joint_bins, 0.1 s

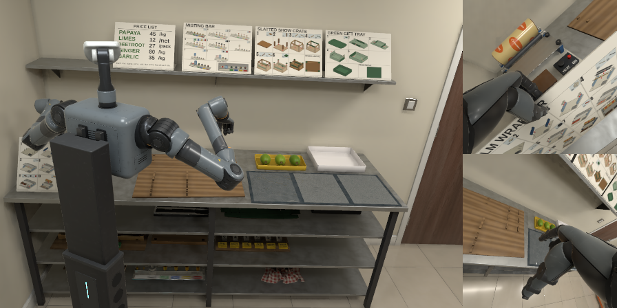R joints 15 55 -7 134 43 -93 43, 519 -271 432, 0 0 -100, 100 -2 0, 71, tips 17 -13 122, 29 106 123, 6 44 75, -13 40 67. L joints -1 52 26 77 52 -84 -7, 402 670 251, -29 -17 -94, -90 -29 33, 1, tips 17 -36 123, 24 -54 124, 6 -52 124, -13 -50 120. Torso joints 905. Base. Camera -990 -896 1131, 84 32 -43, 38 -92 6

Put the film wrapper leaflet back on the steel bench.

128 128 128 128 128 128 128 189 128 128 128 128 128 128 128 128 128 128 128 128 128 128 128 128 128 128 128 12 128 129 128 128 127 128 128 126 128 128 128 128 128 128 128 128
